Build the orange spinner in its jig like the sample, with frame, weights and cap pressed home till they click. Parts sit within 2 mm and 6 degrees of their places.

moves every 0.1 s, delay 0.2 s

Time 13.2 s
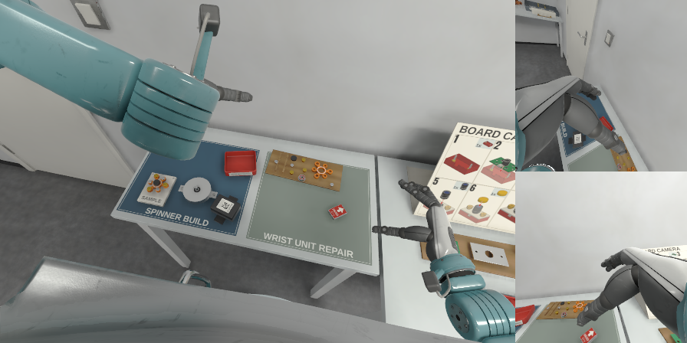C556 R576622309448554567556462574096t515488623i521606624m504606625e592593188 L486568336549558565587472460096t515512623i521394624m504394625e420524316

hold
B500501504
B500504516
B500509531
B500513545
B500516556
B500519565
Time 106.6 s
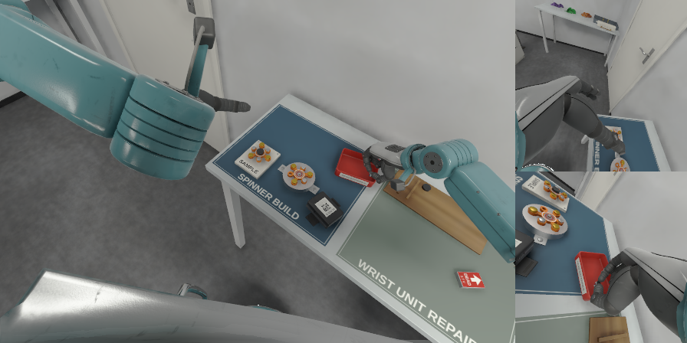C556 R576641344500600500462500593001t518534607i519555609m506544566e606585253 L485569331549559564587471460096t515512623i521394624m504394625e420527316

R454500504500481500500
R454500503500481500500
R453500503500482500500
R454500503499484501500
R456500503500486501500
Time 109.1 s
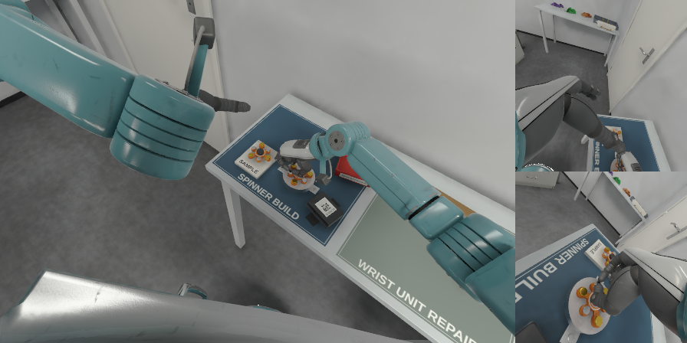C556 R527645348500600500420500560001t518534607i519555609m506544566e579586273 L485569331549559564587471460096t515512623i521394624m504394625e420527316

hold
hold
R501504500t500505497i501493496m500500501
R501507500t501510495i502489493
R501508500t502513493i503486491m500500499
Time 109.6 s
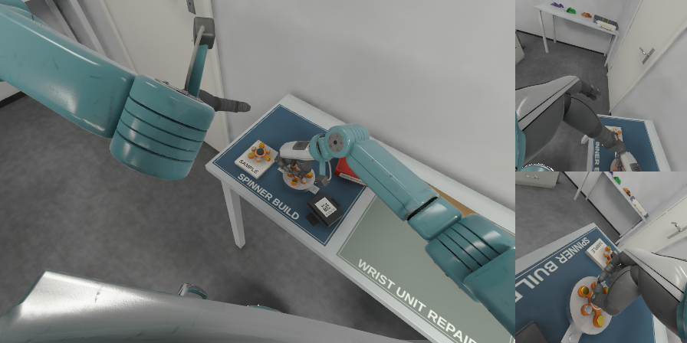C556 R526645348500600500420500560001t518534607i519555609m506544566e578586273 L485569331549559564587471460096t515512623i521394624m504394625e420527316

R501509499t501515492i503485490m500501497
R501512499t502518490i504482488m500500497
R502514499t502520488i504480486m500501498
R502515498t503523485i505478484
R502516498t503525483i505476482
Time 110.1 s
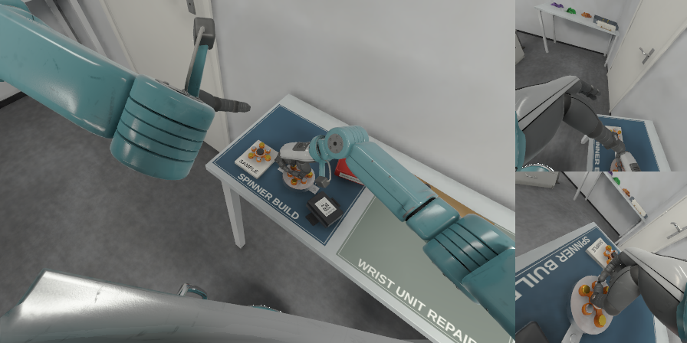C556 R527647349499600501420499560002t518534606i519555608m506544564e578586273 L485569331549559565587471460096t515512623i521394624m504394625e420528316

R502516498t504527481i506474479m500500499
hold
hold
R501511499t501515492i503485491
R501507499t499500500i500499500m500500501
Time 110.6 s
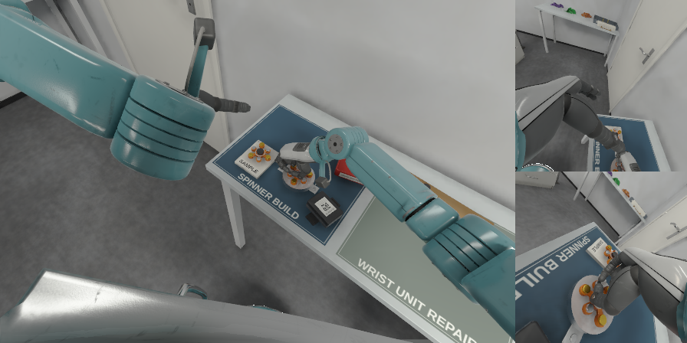C556 R527647349499600501420499560002t518534606i519556608m506545563e578586273 L485569331549559565587471460096t515512623i521394624m504394625e420528316

R500504500t500499500i500501500
R500501500t500498500i500502500
R500500500t500497500i500503500
R500499500t500496501i500503500
R500496500t499492500i499510500m500499504
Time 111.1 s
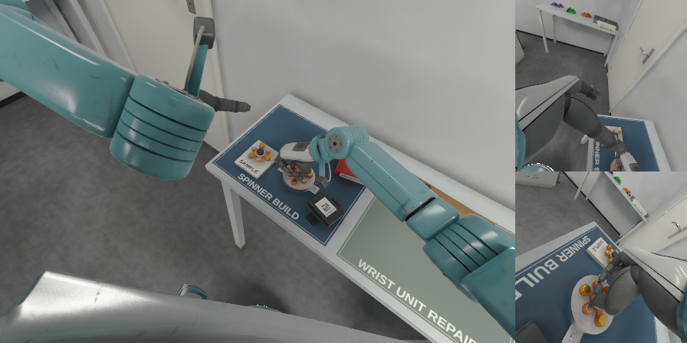C556 R527647348500600500420500560004t518533606i519557608m506545563e578586273 L485569331549559564587471460096t515512623i521394624m504394625e420527316

R501492500t498488501i498515500m500500506
R509487499m500500506
R520485498500502500500t499496500m500500506
R535488496500507500500m500499505
R547494495500511500500
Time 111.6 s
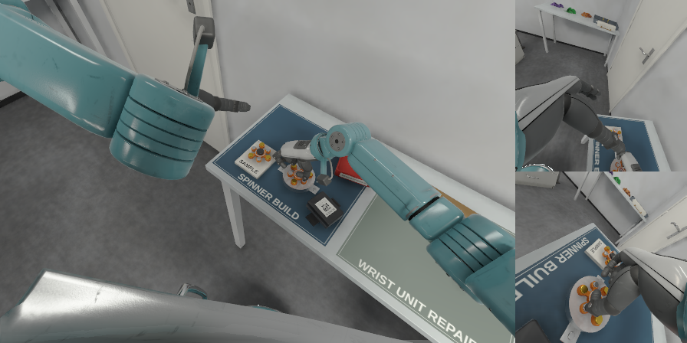C556 R529643348500600500420500560024t517520607i517572608m506545570e583585271 L485569331549559564587471460096t515512623i521394624m504394625e420527316

R554498494500515500500e535500479
R555499494500517500500
R553500494500519500500
R551501495500519500500
R549501495500519500500
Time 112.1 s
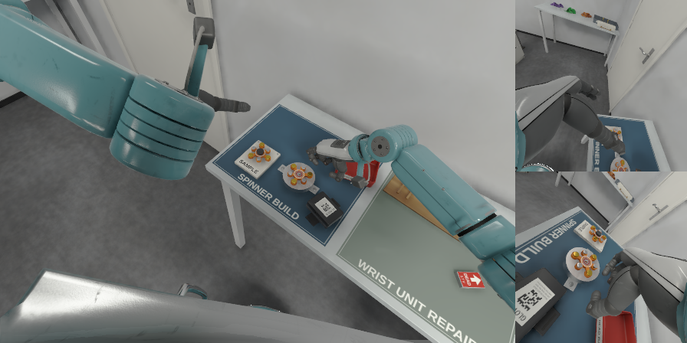C556 R551640345500600500434500575023t516520607i517573608m506544574e596586263 L485569331549559564587471460096t515512623i521394624m504394625e420527316

R548501495499519500500
R547500495499519500500
R548500495500519500500
R549500495500519500500
R550501494500519500500
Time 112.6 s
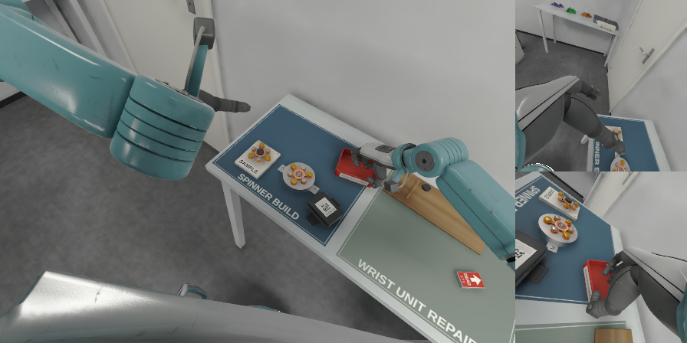C556 R580640342500600500467500594023t516520607i517573608m506544574e608585250 L485569331549559564587471460096t515512623i521394624m504394625e420527316

R552500494500519499500
R553501494500518499500
R552501495500516500500
R550502495500514500500
R542506496500510499500
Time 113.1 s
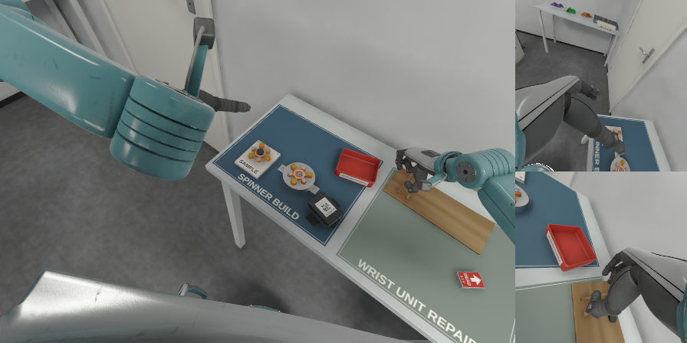C556 R603640339500600500497500600023t516521607i517573608m506544574e613583244 L485569331549559564587471460096t515512623i521394624m504394625e420527316

R533511496500506499500
R521514498
R512513499
R504509500
hold
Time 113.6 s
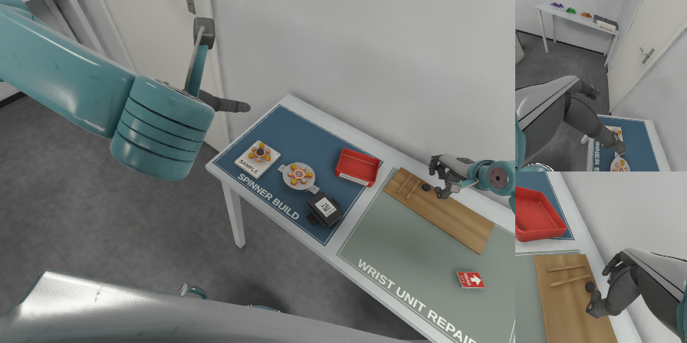C556 R623644337500600500512500599023t516521607i517573608m506544574e615581243 L485569331549559564587471460096t515512623i521394624m504394625e420527316

hold
hold
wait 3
R496506501t501505500i501495500
R493511502
R494512502i500495500
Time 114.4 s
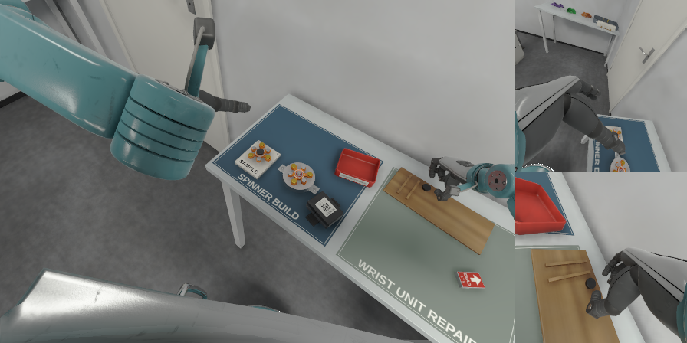C556 R624647337500600500512500599023t516521607i517573608m506544574e615582243 L485569331549559564587471460096t515512623i521394624m504394625e420527316

R496509501t500502500i500495500
R499505500t500502500i500495500
Ri501495500
Rt500503500i500495500
Rt500503500i500495500
